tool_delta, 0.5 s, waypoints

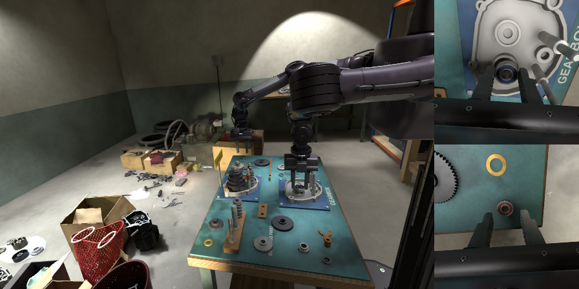R 93 461 1093, 0 100 0, -97 0 25, 39. L 265 456 697, 0 100 0, 97 0 -25, 34. Base. Camera 508, -4 35 94, 99 10 0

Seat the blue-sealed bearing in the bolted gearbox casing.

R500500500 L501497502500500500491 B500500500
